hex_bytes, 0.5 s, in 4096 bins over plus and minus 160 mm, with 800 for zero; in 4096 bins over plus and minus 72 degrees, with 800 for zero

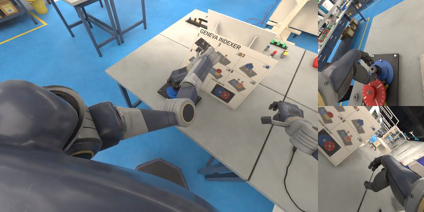R 516 526 259, 23 94 27, 39 -34 86, 43, tips 15 18 124, 24 76 125, 6 76 125, -10 40 66, -22 39 60. L 101 574 477, 0 100 0, 100 0 -9, 32, tips 15 -23 124, 24 -70 125, 7 -71 125, -10 -40 66, -21 -39 60. Camera 662, 0 87 50, 100 0 0

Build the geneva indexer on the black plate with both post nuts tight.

8008008008008008008C88008008008008008008008008008008008008008008007F580580980780081AC5A80A7BC7FF80283C80080084B801800800800800800800
